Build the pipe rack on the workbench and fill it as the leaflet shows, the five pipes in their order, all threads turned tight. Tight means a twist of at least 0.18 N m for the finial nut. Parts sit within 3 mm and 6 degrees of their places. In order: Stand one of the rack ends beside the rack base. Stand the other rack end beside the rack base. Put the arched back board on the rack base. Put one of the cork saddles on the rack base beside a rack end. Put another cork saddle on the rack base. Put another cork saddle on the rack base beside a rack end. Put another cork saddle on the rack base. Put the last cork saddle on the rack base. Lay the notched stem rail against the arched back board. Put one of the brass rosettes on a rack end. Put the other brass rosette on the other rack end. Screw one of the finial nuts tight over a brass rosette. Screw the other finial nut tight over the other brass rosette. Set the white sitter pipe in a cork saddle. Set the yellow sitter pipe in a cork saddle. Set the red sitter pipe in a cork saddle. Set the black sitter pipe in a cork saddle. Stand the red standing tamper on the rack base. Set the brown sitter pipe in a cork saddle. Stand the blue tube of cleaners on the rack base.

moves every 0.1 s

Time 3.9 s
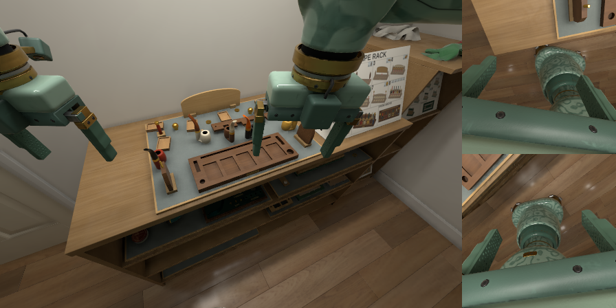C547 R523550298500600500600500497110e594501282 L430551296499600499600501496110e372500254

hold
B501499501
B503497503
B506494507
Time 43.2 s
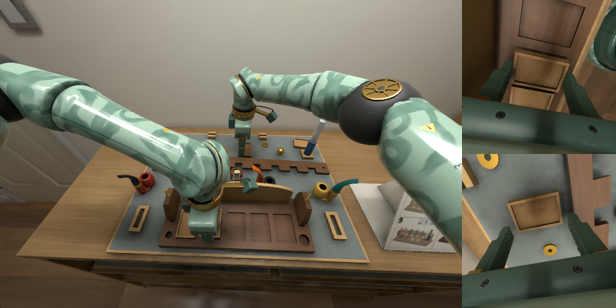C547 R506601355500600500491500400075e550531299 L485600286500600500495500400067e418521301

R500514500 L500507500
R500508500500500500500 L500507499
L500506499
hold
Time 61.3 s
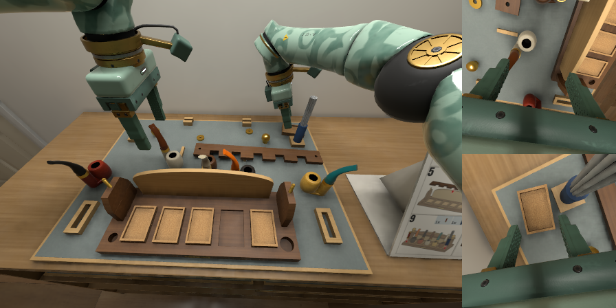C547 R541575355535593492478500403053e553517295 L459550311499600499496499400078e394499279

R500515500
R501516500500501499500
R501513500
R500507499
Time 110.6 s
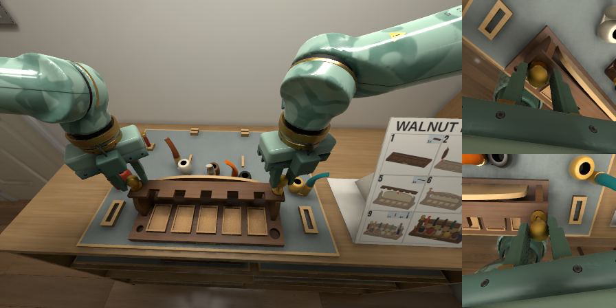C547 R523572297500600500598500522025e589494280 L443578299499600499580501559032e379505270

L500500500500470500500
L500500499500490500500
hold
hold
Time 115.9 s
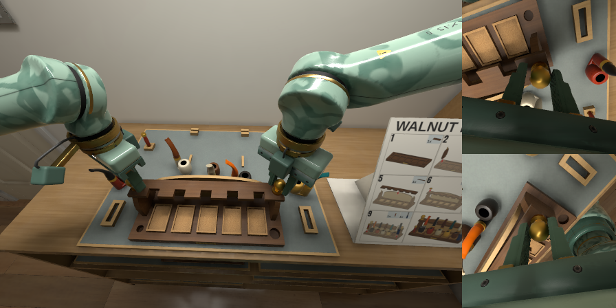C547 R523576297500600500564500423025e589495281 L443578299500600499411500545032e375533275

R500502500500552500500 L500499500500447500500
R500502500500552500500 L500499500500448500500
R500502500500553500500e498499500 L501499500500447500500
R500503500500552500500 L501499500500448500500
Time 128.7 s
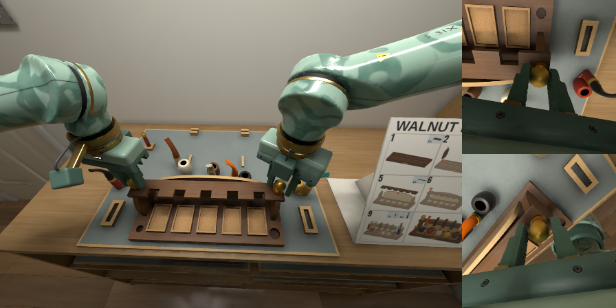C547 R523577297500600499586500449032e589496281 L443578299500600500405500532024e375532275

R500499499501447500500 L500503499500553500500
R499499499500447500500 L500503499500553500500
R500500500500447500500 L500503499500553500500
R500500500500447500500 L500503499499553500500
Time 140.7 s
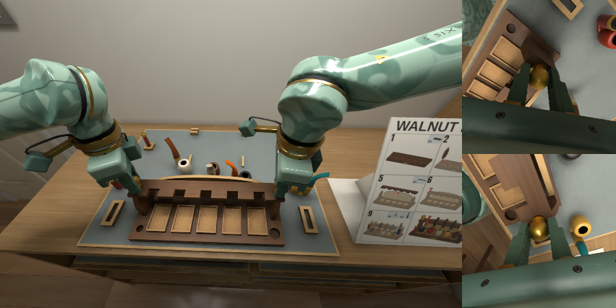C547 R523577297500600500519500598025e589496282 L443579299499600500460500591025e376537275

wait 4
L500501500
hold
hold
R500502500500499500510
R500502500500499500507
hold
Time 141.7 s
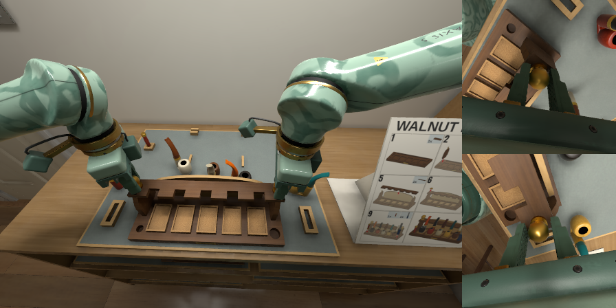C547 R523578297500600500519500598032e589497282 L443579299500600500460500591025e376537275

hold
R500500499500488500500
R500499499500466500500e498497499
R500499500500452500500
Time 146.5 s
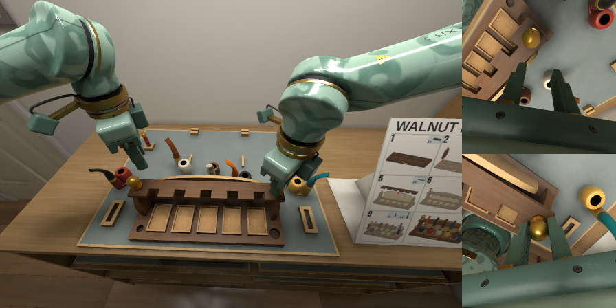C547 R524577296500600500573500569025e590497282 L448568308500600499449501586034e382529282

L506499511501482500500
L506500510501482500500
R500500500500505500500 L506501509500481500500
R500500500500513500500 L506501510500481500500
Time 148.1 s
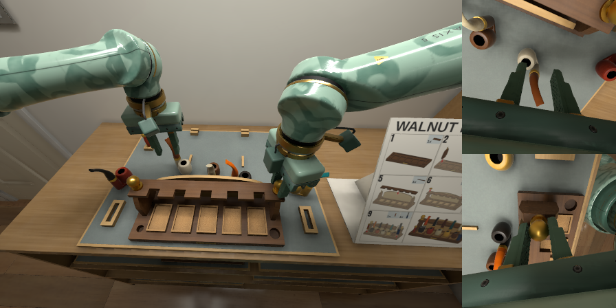C547 R523578297500600499514499401025e589497282 L457577323500600499401500487034e392525290

R500502500500550500500 L504509505501482500500
R500502500500550500500 L504509505500482500500
R500502500500550500500 L504510506500481500500
R501503500500550500500e500500500 L504510506500481500500
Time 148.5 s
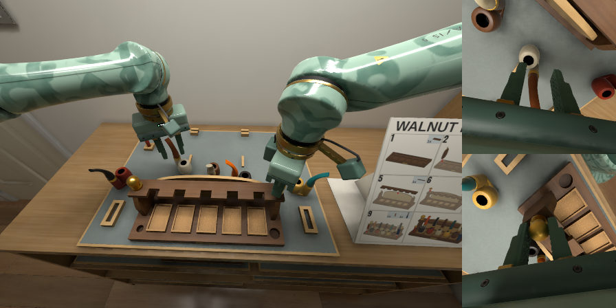C547 R523578297500600500442499419025e589497282 L458582326500600500409500459034e394526291

R501503500500550500500 L504511506500482500500
R500503500500550499500 L504511505500482500500e505498503
R500502500500550500500 L504511506500481500500
R500502499500550500500 L504511507500481500500
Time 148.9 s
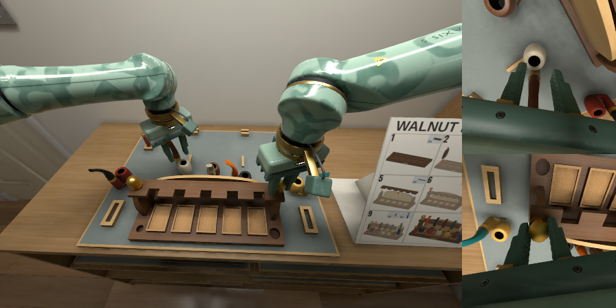C547 R523578297500600500402500480025e589497282 L460587328500600500424500435034e397526293

R500502499500551500500e499499500 L504513505500484500500
R500502499500551500500 L503514504500487500500
R500501499500539500500 L502511502500492500500
R500500499500519500500 L501505501501497500500
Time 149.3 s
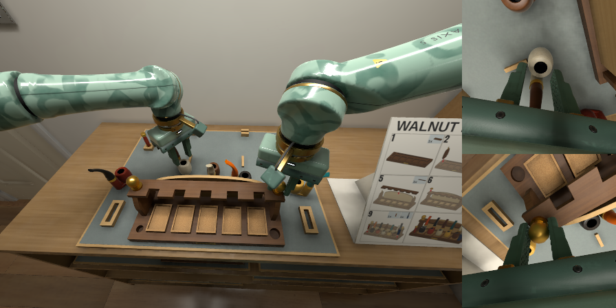C547 R523578296500600500409500542025e589497282 L461592330500600500436499423034e399528294

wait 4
R500500499
R500501499
hold
hold
L500499499500500500530
hold
hold
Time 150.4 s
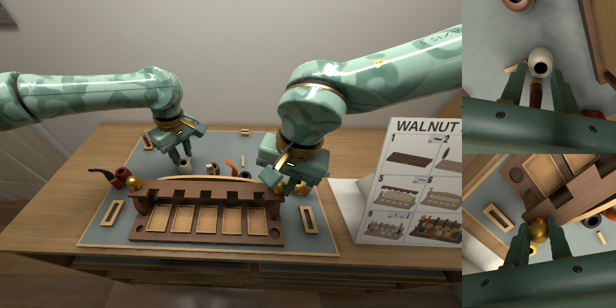C547 R523578296500600500410500543025e589497282 L461592330500600500436500423034e399528294

hold
hold
hold
hold
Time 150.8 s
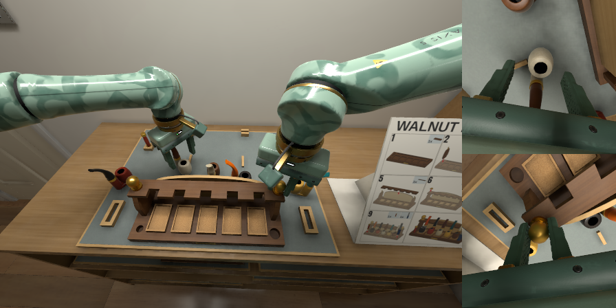C547 R523578296500600500410500544025e589497282 L461592330500600500436500423064e399528294

hold
L500503499500499500500
L499510498499499500500
L499517498499499500500
L499521499
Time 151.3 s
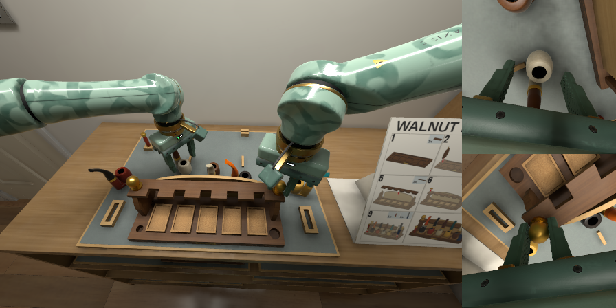C547 R523578296500600500410500544025e589497282 L461596329500600499437499422064e399530294

R500501499499510500500 L500521499
R500501499499528500500 L500516499
R500501499500530500500 L500509499
R500500499500516500500
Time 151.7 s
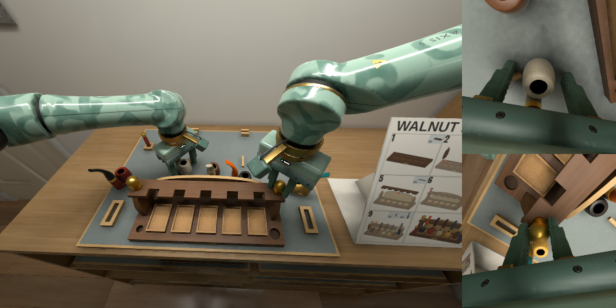C547 R523579296500600499424500565026e589497282 L461603329500600499437499422064e399535294

hold
hold
hold
hold
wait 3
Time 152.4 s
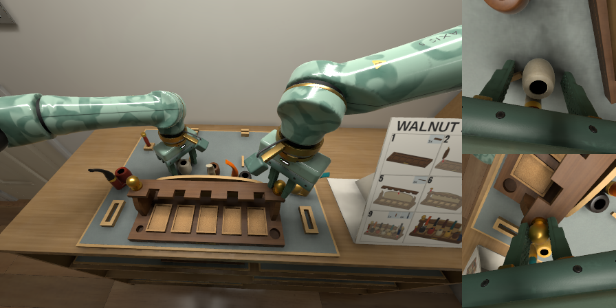C547 R523579296500600499429500570025e589498282 L461603329500600499437499422064e399535294

R500500500500519500500e499497499
R500500500500534500500
R500500499500524500500
R500500499500509500500
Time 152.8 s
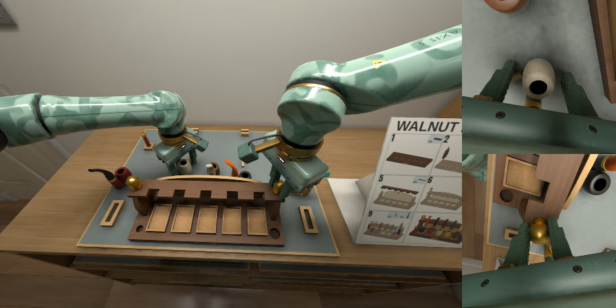C547 R523579296500600499455500589025e589497282 L461603329500600499437499422064e399535294

hold
hold
R501500500500501500510 L500499499500500500460
R501500500500501500509 L500499499500500500460
L501499500500500500460
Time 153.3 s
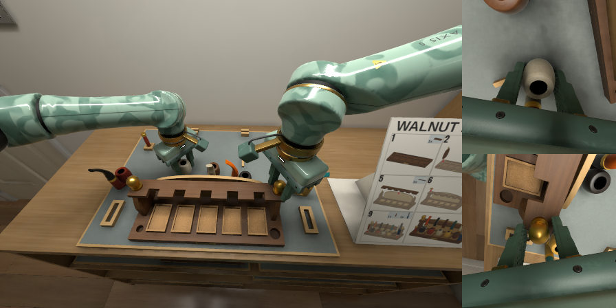C547 R523579296500600499456501590035e589497282 L461603329500600499437499422040e399535294

L501500500500500500490
R499498499 L500498499500500500490
R499490499 L499490499500500500490
R500482499 L500479500
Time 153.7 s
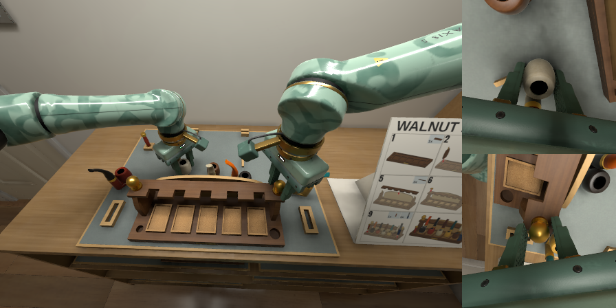C547 R523577296500600499456501590034e589496281 L461602329500600499437499422039e399534294

R501476499 L501465499
R500475499 L500454499
R500484499 L500449499
R500494499 L501449498
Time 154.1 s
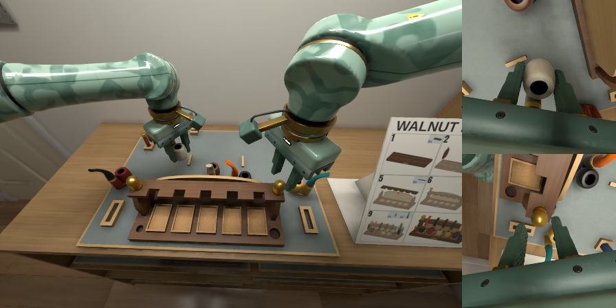C547 R523568296500600499456500590034e591492278 L461583329500600499437500422039e398523293

R500499500 L505454490500503500500
L509461481500506500500
L512474474500511500500
L514487471499515500500
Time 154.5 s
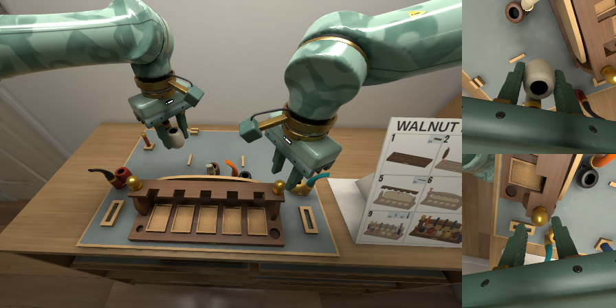C547 R523568296500600499456501590034e591492278 L464568323500600500432500427039e399513291

L513495471499517500500
L512499472500518500500
L512499473500518500500
L512500474499518500500
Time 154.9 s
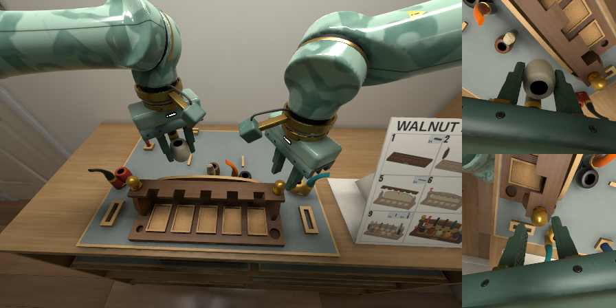C547 R523568296500600499456501590034e591492278 L470566309500600500414500450039e400512291

L512500474499518500500
L511500474500517500500
L512499474500518499500
L512499473500518499500
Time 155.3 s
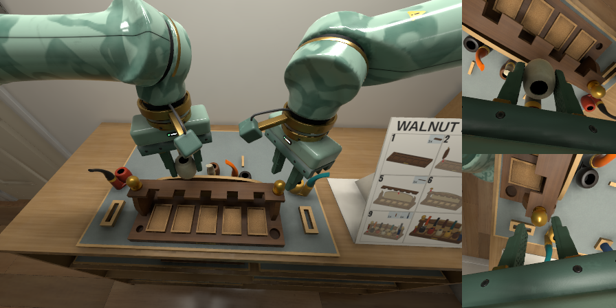C547 R523568296500600499456500590034e591492278 L475566298500600499403500475039e403512293

L513502472500517500500
L513506471500517500500
L513517472499514500500
L512530474499509500500
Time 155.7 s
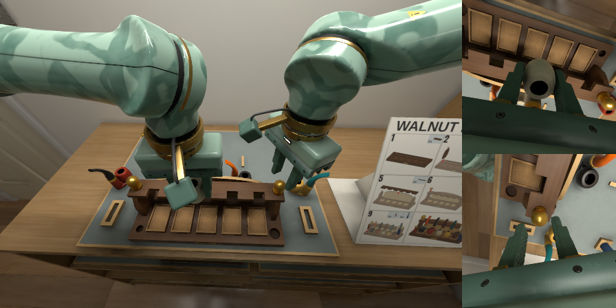C547 R523568296500600499456500590034e590492278 L480570286499600499400499500039e409514296

L507540485500504500500
L502546495
L500543499
L499534499
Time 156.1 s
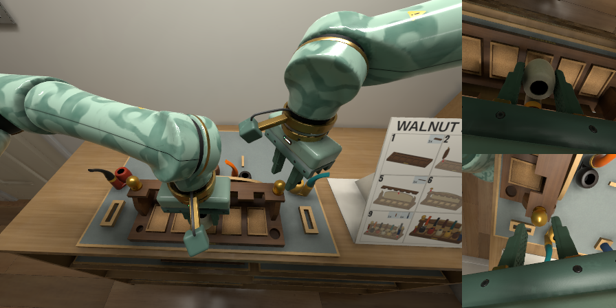C547 R523568296500600499456500590034e591492278 L482589282499600499400499504039e413528300

L500518499
hold
hold
hold
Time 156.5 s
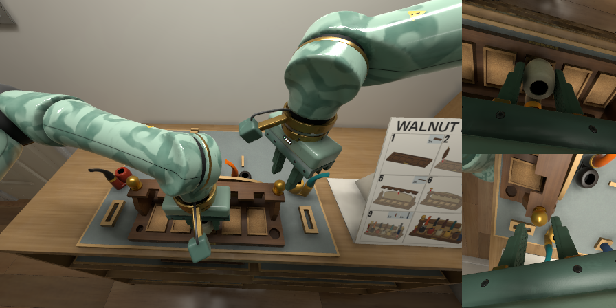C547 R523568296500600499456500590034e591492278 L482593282500600499400500504039e413532300

L499500502
L499501505
L500502507500499501500
L500503507
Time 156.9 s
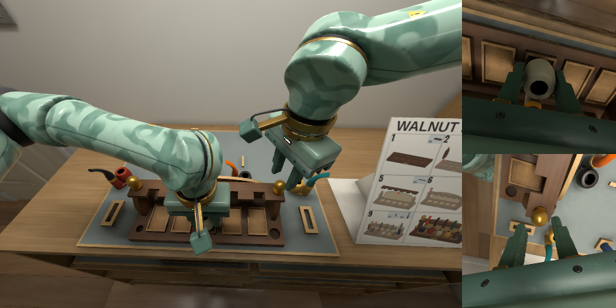C547 R523568296500600499456500590034e591492278 L482594284499600499400499503039e412532300

L500505504500499500500
L500507502
L500507501
L500505500
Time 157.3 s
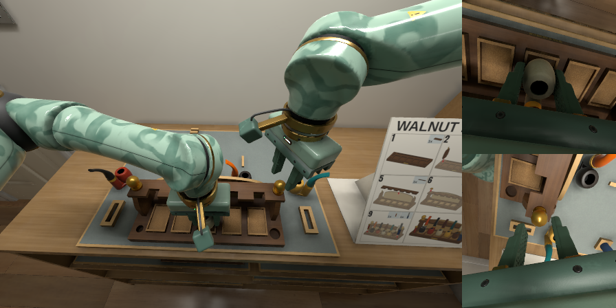C547 R523568296500600499456500590034e591492278 L482597285499600499400499502039e412535300

L500502499
hold
hold
hold
L500500499500500500511
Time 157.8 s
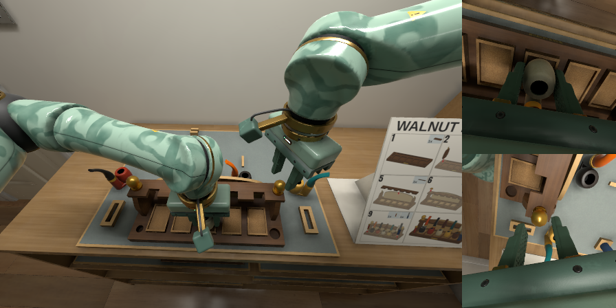C547 R523568296500600499456500590034e591492278 L482598285499600499400499502039e412535300

hold
hold
L500499500
L500494500
L500484500
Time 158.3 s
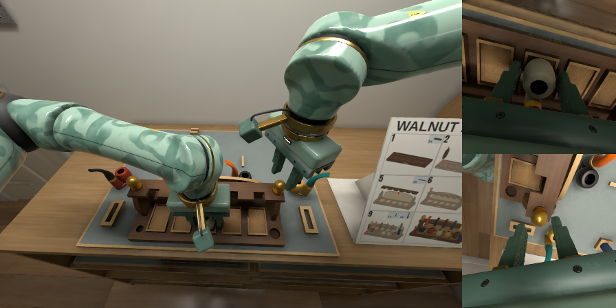C547 R523568296500600499456500590034e591492278 L482597285499600499400499502050e412535300

L500475499
L500470499
L500475500
L500488500
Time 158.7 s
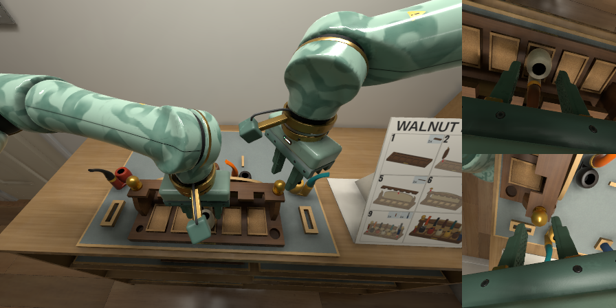C547 R523568296500600499456500590034e591492278 L482587285499600499400499502050e412525299

hold
hold
R500498499 L500499499
R500493499e502500501 L500493499501500500500e501486497
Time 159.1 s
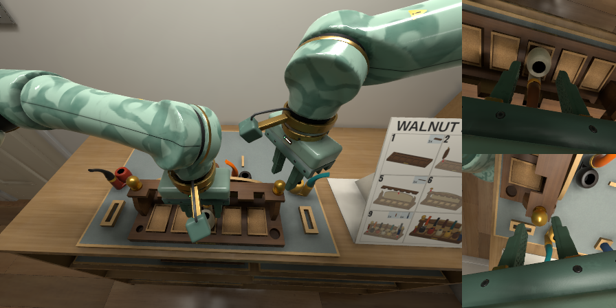C547 R523568296500600499456500590034e591492278 L482585285499600499400499502050e412525299

R500485499501500500500e504500502 L500485499e501473493
R500478498e505497501 L500479498e501468491
R500477499e504496500 L500476499e500469490
R500479500e503497501 L500478500e500473491
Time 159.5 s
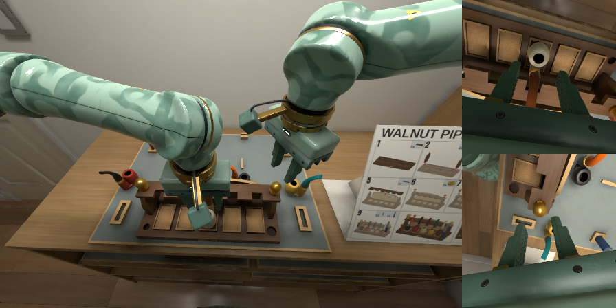C547 R523567300500600500456500590034e593500282 L482584289499600500400499502050e412520300

R500485501e502499502 L500485501e500479493
Re502506504 L500493500e501488496
L500499500
hold
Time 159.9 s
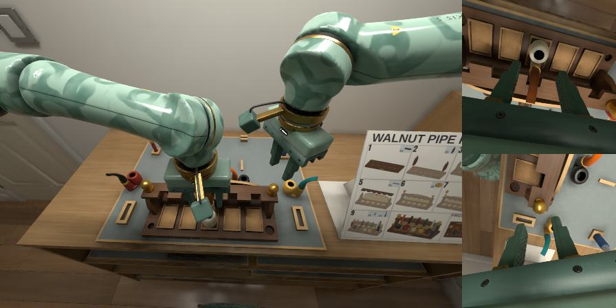C547 R524569302500600500456500590034e594506285 L482586291499600500400499502050e412519300

R500499500
L500498499500500500500
hold
B498506500
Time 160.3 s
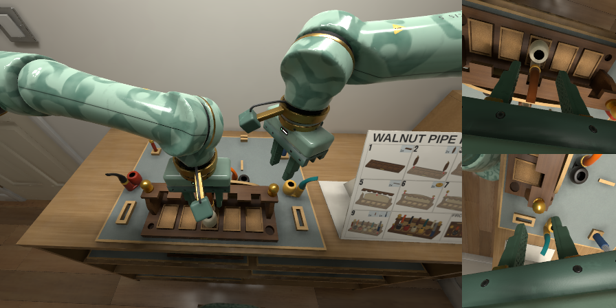C547 R524568302500600500456500590034e594505285 L482586291499600499400499502050e412519300

B495517500
B492528500
R496498498500500499500 B491534500
R498499499 B491532500
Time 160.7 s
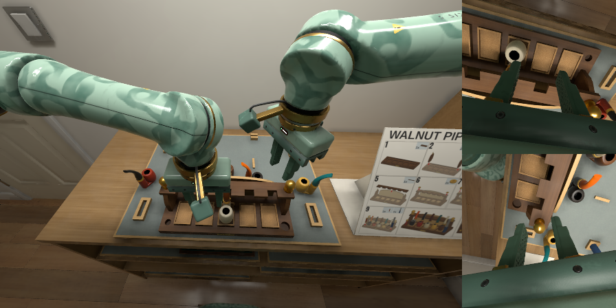C547 R524568302500600500456500590034e596505286 L483586291499600500400499502050e414519300

B493525500
B496513500
hold
hold
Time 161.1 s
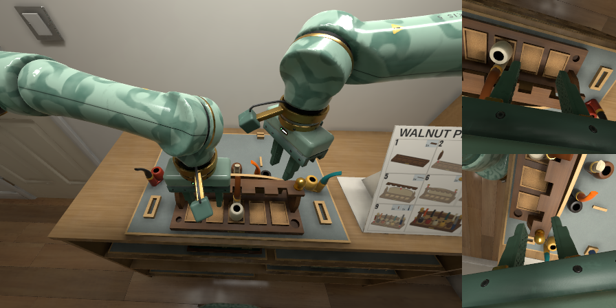C547 R524568302500600500456500590034e594505285 L483586291499600499400499502050e412519300

hold
hold
R509504505500503499530 L490491507499501500514
R522510511501507498500 L480482516499503500500
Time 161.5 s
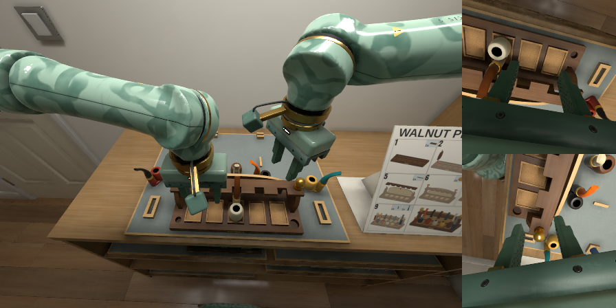C547 R527570304501600500459500591057e595506285 L480583294499600499400499503064e410518299

R531515516501511498500 L471481524498504500500
R534517519501514497500 L464485530497505500500
R535517520501516496500 L459492533497506500500
R534517519501516496500 L458497534497507501500
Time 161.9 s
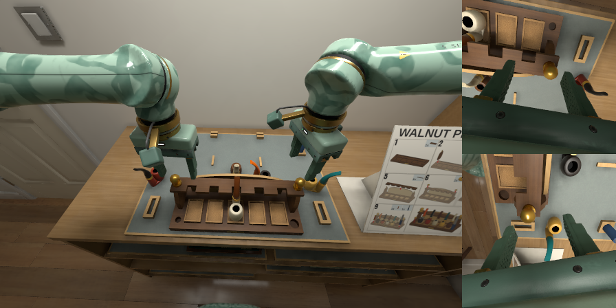C547 R541577313505600501480501598064e602510282 L464578307499600494401500512064e396519292

R533516517501516496500 L458499534497508501500
R533516517501516495500 L458500534497508501500
R531518516501516495500 L458501534497507501500
R528523515500516496500 L459504533497507501500
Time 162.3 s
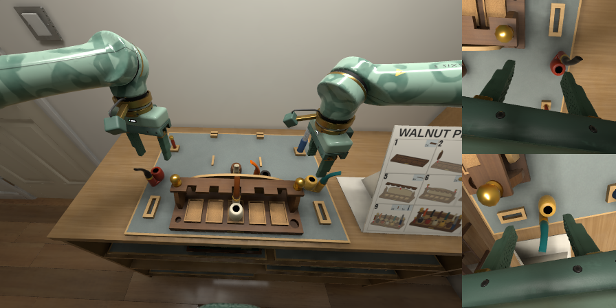C547 R555586320512599499504500600064e607514280 L446578323498599489403501523064e388524287

R521532511500516496500 L463514530497507502500
R514538507500515496500 L469527525498507502500
R507536503500511497500e495516508 L482540515498506502500
R502528500500507498500 L493548505498506501500
